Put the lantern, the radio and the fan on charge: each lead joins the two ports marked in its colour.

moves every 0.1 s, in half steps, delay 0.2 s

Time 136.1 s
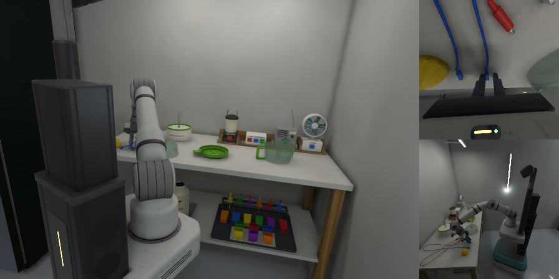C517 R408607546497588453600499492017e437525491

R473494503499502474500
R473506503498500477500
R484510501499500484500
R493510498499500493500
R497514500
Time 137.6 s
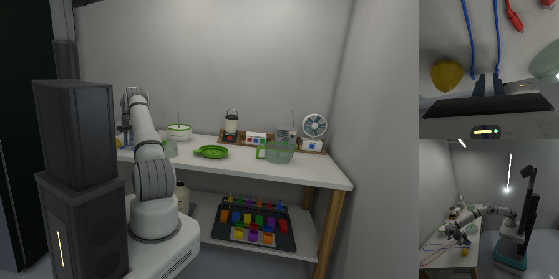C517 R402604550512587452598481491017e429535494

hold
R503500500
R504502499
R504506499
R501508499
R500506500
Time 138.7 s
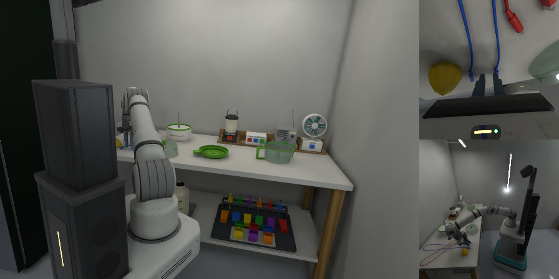C517 R402605550512587452598481491018e429535494

R504500499
R507500499
R508500500500500503500
R508500500501500507500
R510500499502500511500
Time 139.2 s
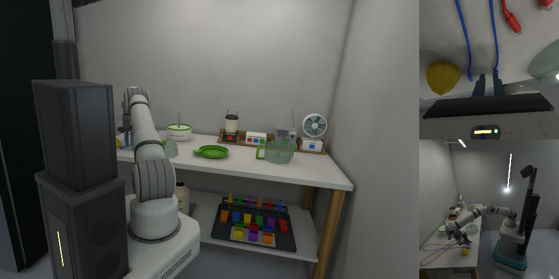C517 R403605550512587452598481491017e430535494

R510500499501500513500
R510502499501502516500
R510504499501500516500
R510506499501500513500
R508510500501500510500
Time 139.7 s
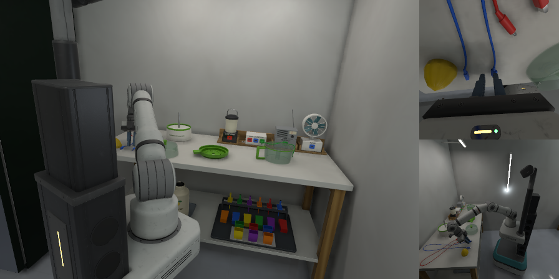C517 R406604550503588452599491490018e434530493

R508510500501500507500
R510508499500500506500
hold
hold
hold
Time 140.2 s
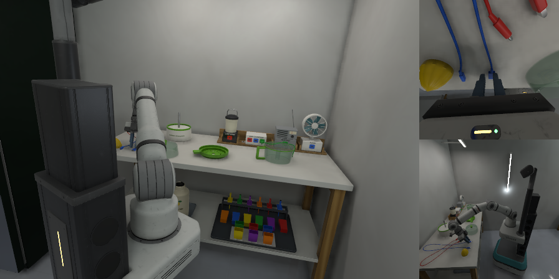C517 R408606549496588453600500491017e437527492

R500502500499500490504
R500502500500500482500
R497502500501500486500
R499500499499500493497
R500500500499500487500
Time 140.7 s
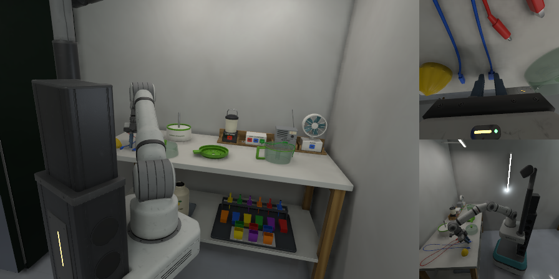C517 R408607550502588453599492491021e436529493

R499502499498500477500
R499500499497500470500
R499500499497500470500
hold
R501500499500500494500
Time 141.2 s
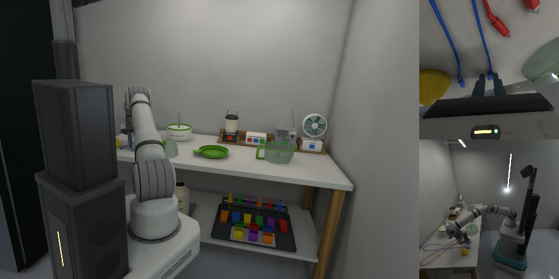C517 R408607549518585451596474491018e431534494

R507498499
R510500499
R513498499
R510500499
R504500499
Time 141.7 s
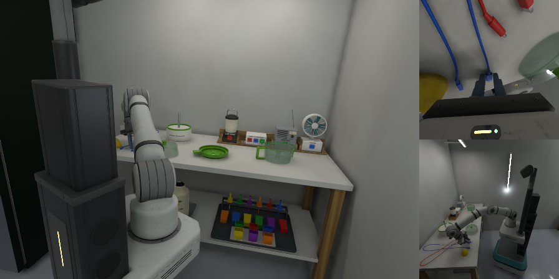C517 R409607549523584451595469491018e429535494

hold
hold
hold
R500500497
R500500494500500500497
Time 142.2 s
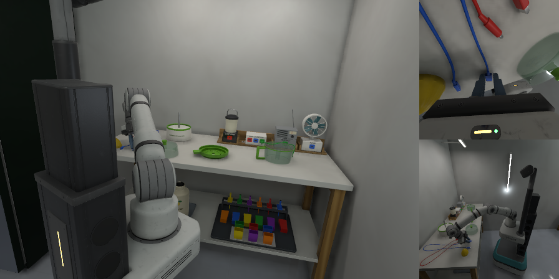C517 R410607549523584451595469491018e430535494

R502500496
R501500499500500500496
hold
hold
hold
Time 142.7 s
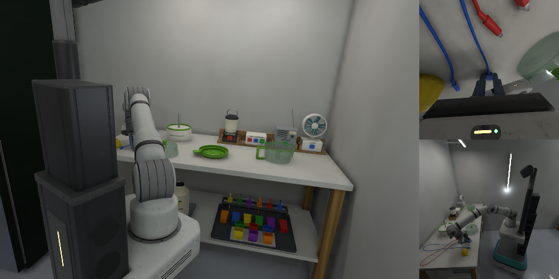C517 R411607548523584451595469491016e430534493

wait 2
R500502500497500511500
R500504500495502524500
R503504500497502530500
R503506500501500528500
R503508500501500528500
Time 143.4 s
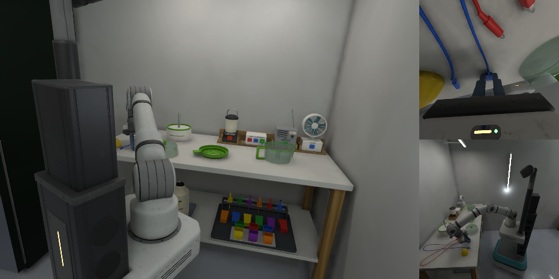C517 R411607548513585449598480491016e432533494

R501508501501500526500
R501506501501500516500
hold
R500504500
hold
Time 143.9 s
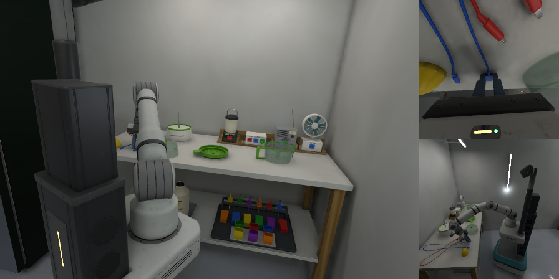C517 R411608548495586450600500490016e439528493

R500504500501500499492
R500502500501500499492
R500498500500500500492
R500488500
R501472501
R501442507504502499500
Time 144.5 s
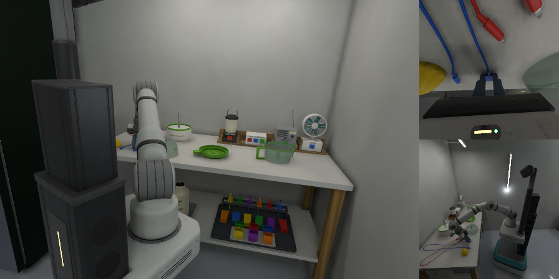C517 R411608548495587450600500490016e439528493

R501416513507506499500
R501394526514514501500
R504382537520520501500
R507376537524524503500
R508374530524524503500
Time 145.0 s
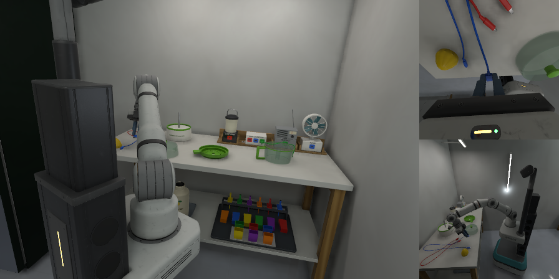C517 R411587553491590458599501483015e441522490

R511374525524524503500
R512374519522524504500
R514372512522524507500
R517372507522524507500
R518372500522524507500
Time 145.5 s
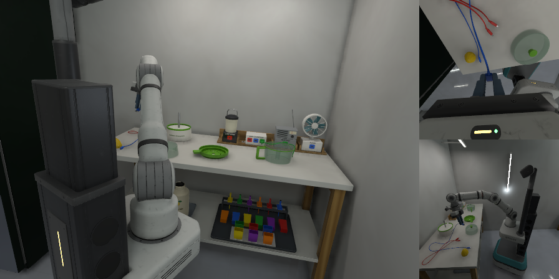C517 R414553560482597482592510462015e446511482

R523374496519524507500
R536378492519530507500
R556390493518536508500
R585418499512544508500
R609452507505550509500
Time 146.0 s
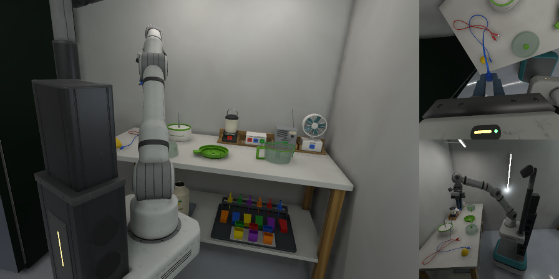C517 R422519559475597506579524443015e451501473

R620496513498550507500
R622528514493548504500
R620550513491548502500
R618560512490546504500
R616562509491548505500
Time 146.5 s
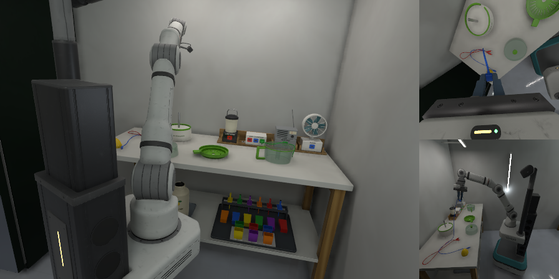C517 R451515561475595519545529415015e463494464

R613566512491550505500
R610568511491552505500
R610568511493554507500
R608570513494556508500
R608572513494558511500
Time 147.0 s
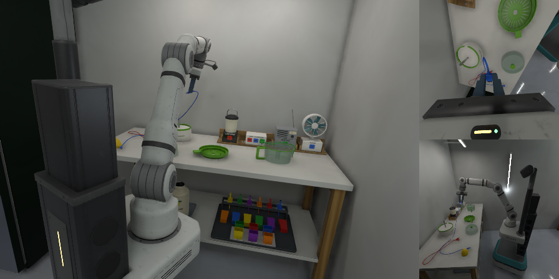C517 R482533563479595522500522402015e474493461

R607574511494560511500
R609574510495560510500
R609574507498560510500
R609572504498562510500
R612566504499564511500
